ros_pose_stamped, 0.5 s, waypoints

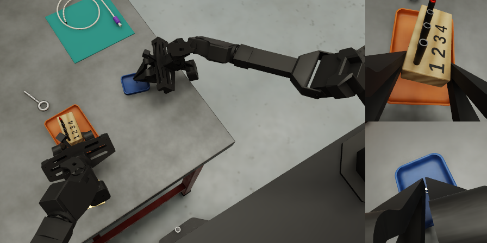R 594 -38 31, 28 66 -69, 92 -39 0, 2. L 497 182 74, 69 -3 -72, -5 -100 0, 39. Camera 180 134 845, 28 -24 -93, -51 -86 7
right_pose: {position: {x: 0.5943, y: -0.0382, z: 0.0310}, orientation: {x: -0.768, y: -0.506, z: -0.327, w: 0.217}}
right_gripper: {position: 0.0021}
left_pose: {position: {x: 0.4969, y: 0.1820, z: 0.0743}, orientation: {x: 0.928, y: -0.023, z: 0.373, w: 0.009}}
left_gripper: {position: 0.0393}

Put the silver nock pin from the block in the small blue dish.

right_pose: {position: {x: 0.5973, y: -0.0352, z: 0.0271}, orientation: {x: -0.767, y: -0.506, z: -0.332, w: 0.215}}
right_gripper: {position: 0.0171}
left_gripper: {position: 0.0292}
